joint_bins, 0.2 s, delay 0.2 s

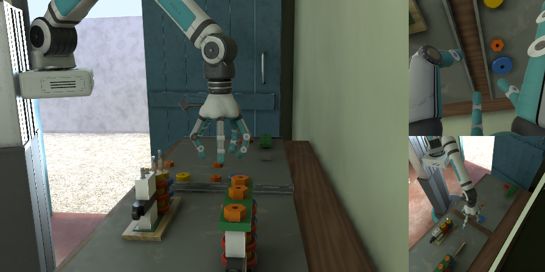R joints 47 50 85 0 46 -48, 480 -446 109, 0 0 -100, 100 2 0, 78, tips 0 -47 147, 113 -36 129, 27 38 146, -27 38 147, -111 -36 131. Torso joints 771. Base. Camera 213 -1340 358, 24 95 -22, 97 -25 -3

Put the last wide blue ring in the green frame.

120 140 119 128 126 125 125 128 128 128 128 128 128 128 128 128 128 128 128 128 128 128 128 128 128 128
